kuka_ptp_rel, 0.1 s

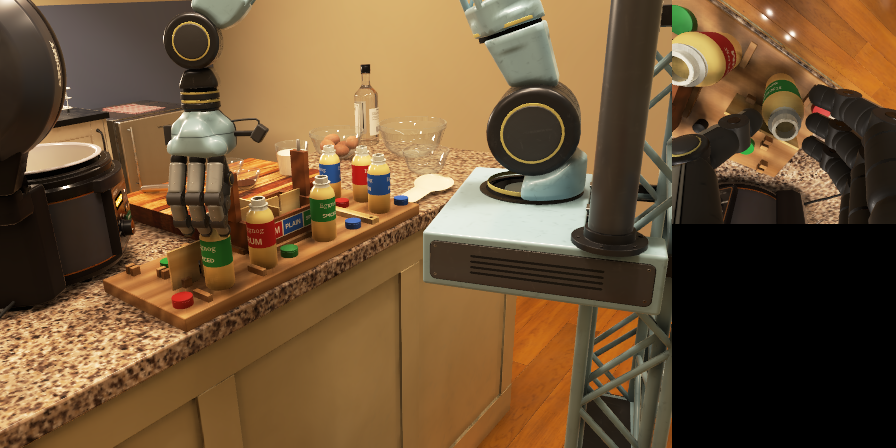R joints -3 17 23 122 -5 41 -76, 534 217 149, -1 5 -100, -25 97 5, 44, tips 0 -34 176, 30 33 178, 0 33 178, -30 32 178. Torso joints 551. Camera -44 982 470, 40 -85 -34, -91 -41 -5

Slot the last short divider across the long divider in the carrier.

GRIP(42.3)
SET_thumb({thumb_x 0.0, thumb_y 2.2, thumb_z 0.1})
SET_index({index_x 0.0, index_y -2.6, index_z -0.3})
SET_middle({middle_x 0.0, middle_y -1.3, middle_z 0.0})
SET_ring({ring_x 0.0, ring_y -1.2, ring_z 0.1})
